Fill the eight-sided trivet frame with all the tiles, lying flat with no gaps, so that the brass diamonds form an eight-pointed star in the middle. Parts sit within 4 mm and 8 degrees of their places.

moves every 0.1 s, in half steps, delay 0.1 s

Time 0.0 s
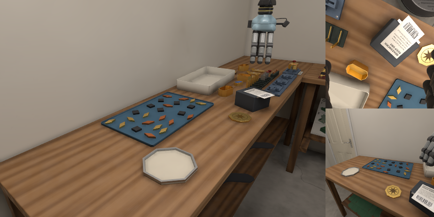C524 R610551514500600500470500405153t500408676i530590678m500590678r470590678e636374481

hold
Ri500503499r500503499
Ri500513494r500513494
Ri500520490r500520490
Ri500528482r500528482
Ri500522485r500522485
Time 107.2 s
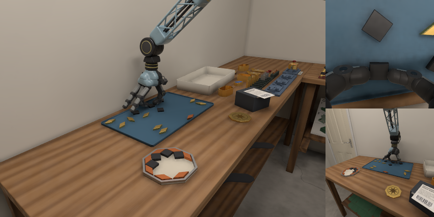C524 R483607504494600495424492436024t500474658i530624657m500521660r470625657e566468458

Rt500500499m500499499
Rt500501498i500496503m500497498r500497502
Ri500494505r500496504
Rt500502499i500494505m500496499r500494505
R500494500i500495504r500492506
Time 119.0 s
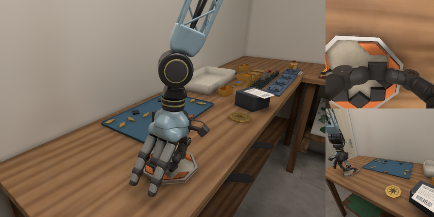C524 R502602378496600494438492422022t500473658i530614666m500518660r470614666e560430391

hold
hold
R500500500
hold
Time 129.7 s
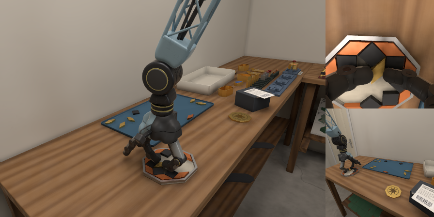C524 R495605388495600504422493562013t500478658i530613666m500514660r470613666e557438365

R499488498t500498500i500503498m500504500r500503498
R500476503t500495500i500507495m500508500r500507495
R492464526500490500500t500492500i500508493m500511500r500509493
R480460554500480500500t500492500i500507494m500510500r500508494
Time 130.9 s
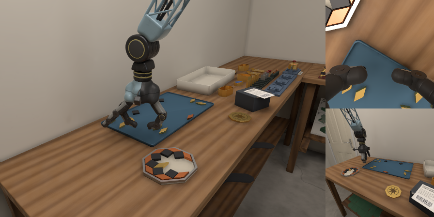C524 R476595434494600500400494505035t500470658i530625657m500528660r470625657e554441405

R447502631500452503500
R451506623500454503500
R460514604500460503500
R468522581501468502500
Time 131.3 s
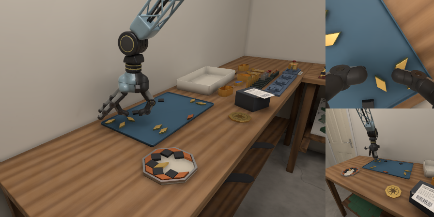C524 R467596459493600498404493473035t500470658i530625657m500528660r470625657e554454425

R476524555501478502500
R481520539501486502500
R491510524501492502500
hold
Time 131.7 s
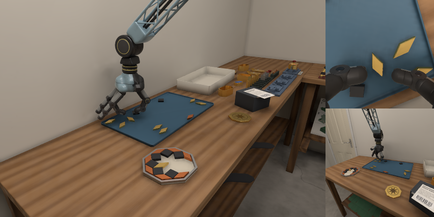C524 R463600468493600497408493461035t500470658i530625657m500528660r470625657e552462432

hold
hold
hold
R500512500t500504500m500496500
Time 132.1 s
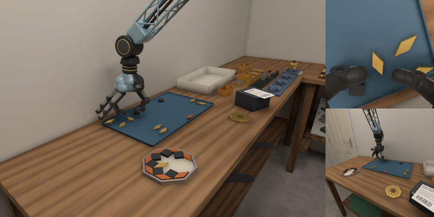C524 R463600468493600497408492461035t500470658i530625657m500528660r470625657e553462432

R500524500t500505500m500495500
R501530502t500505500m500495500
R501526502t500504500m500495500
R500520500t500503500m500495500
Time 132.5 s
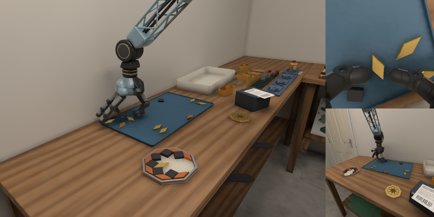C524 R463605468493600497408493461025t500474658i530625657m500523660r470625657e551465433

R500514500t500503500m500495500
Rt500503500m500495500
Rt500504500m500495500
Rt500504500m500495500
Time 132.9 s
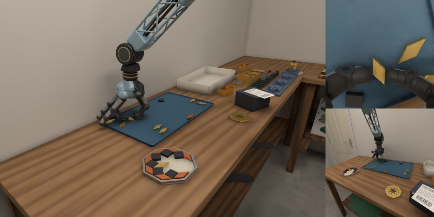C524 R463607468493600497408492461016t500477659i530625657m500517660r470625657e551467433

Rt500504499m500495500
R500500500t500505499m500500499
Rt500501498i500499501m500497498r500498501
Ri500495504r500496504
Ri500494505r500493506
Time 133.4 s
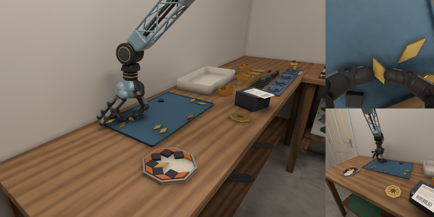C524 R463607468493600497408492461013t500479658i530623658m500516660r470623658e551467433

Ri500494505r500493505
R500494500i500494505r500495504
R500482500i500494504r500496503
R505466486500496500500
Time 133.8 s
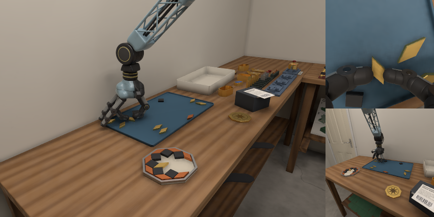C524 R463606468493600497408492461013t500478658i530616664m500515660r470616664e551466433

R514454465500492500500r500497502
R524452442500488500500
R531458427500486500500
R540472409499484498500
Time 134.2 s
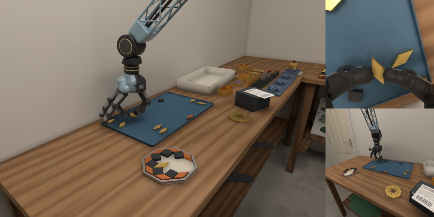C524 R467597458492600497411492454013t500478658i530613666m500515660r470613666e555454428

R548486390499480498500
R553494374499476498500
R556498367500476500500
R557500368502476499500
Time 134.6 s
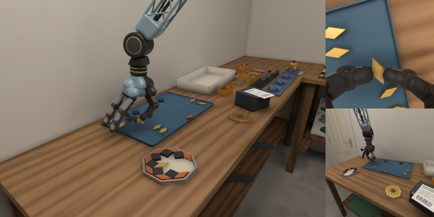C524 R477595434493600496419492441013t500478658i530613666m500515660r470613666e558441418

R557500368500476497500
R554500371499476498500e507464435
R550502379499476498500e507470438
R545512395500480500500
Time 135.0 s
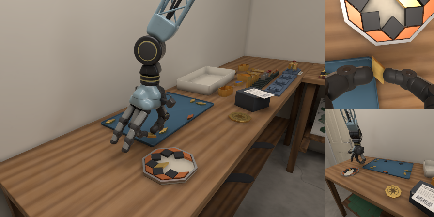C524 R488595408494600495430492429013t500478658i530613666m500515660r470613666e560433405

R535526417499484498500
R528532440499488498500
R518530457499492498500
R511520472500496500500
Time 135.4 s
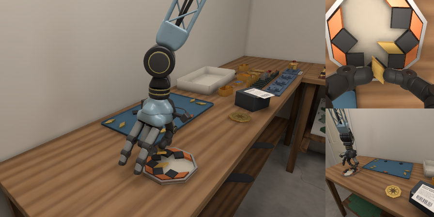C524 R494601394495600495437493423013t500478658i530613666m500515660r470613666e559434399

R505508486500498500500
hold
hold
hold
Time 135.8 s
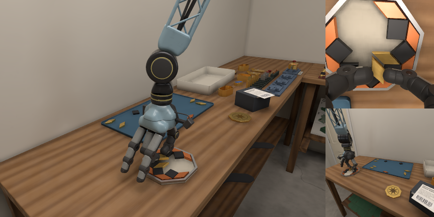C524 R494602393495600495438493422013t500478658i530613666m500515660r470613666e558434398

R500504500
R501506502500502500500
R501508502
R500508500
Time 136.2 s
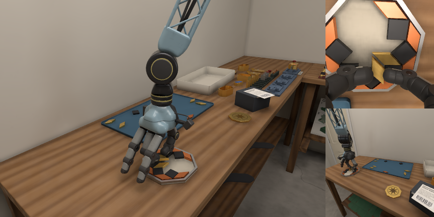C524 R495603393495600495437493423013t500478658i530613666m500515660r470613666e558435398

R500510500
R500510500
R500506500
R499502498
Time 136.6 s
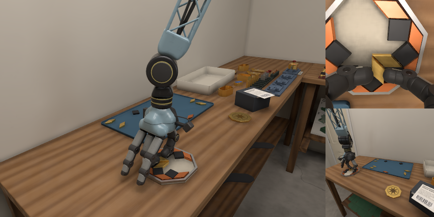C524 R494605393495600495437493423013t500478658i530613666m500515660r470613666e557436398

hold
R500500500
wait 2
R500500500499498498500t500501500m500498499
R498500501t500501500m500499500
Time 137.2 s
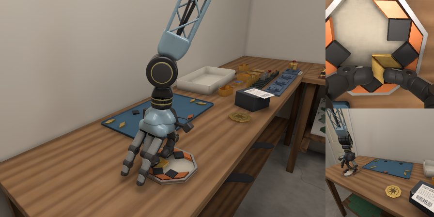C524 R494605392495600495437493422013t500478658i530613666m500515660r470613666e557436398

R498498501499500498500t500499500m500501500
R500494500
R502486499t500498500i500501499m500503500r500501499
R500478503t500495500i500506496m500507500r500506496
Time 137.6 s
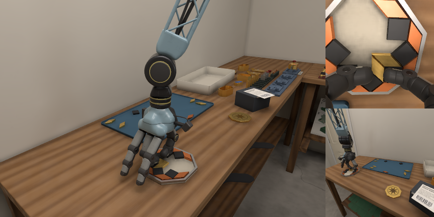C524 R494604392496600494437493422015t500478658i530613665m500516660r470613666e557436399

R488468521500506500500t500492500i500508494m500510500r500508494
R475462541500514500500t500492501i500508494m500510500r500508494
R466464558500522500500t500495500i500506495r500505495
R458472568502526499500t500498500r500504497
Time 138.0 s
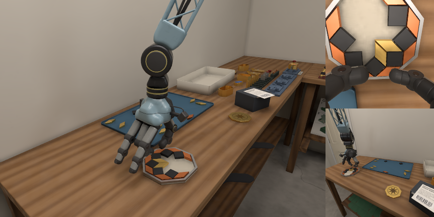C524 R490597399495600494431493428033t500470658i530622659m500526660r470622659e559433401

R447484584502532499500i500503498
R440494597502536499500
R435500607502538499500
R433500609502540499500
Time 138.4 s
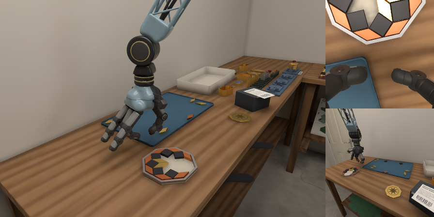C524 R480595415496600496418494443035t500470658i530625657m500527660r470624657e558436405

R432500607502540499500
R434500606502540499500
R437502603503538500500
R441506596503534500500
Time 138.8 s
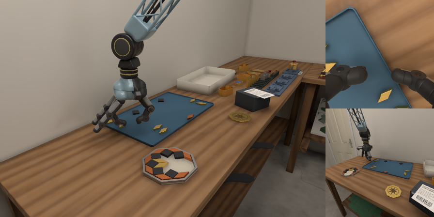C524 R467595437497600498405496469035t500470658i530625657m500527660r470624657e552447411

R451514578501528502500
R461522561501522502500
R473524545501516502500
R480518530501512502500
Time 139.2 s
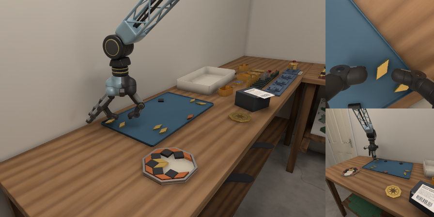C524 R457599453497600499401497488035t500470658i530625657m500527660r470624657e547463418

R489510516
hold
R500500500
R500498500500500500500
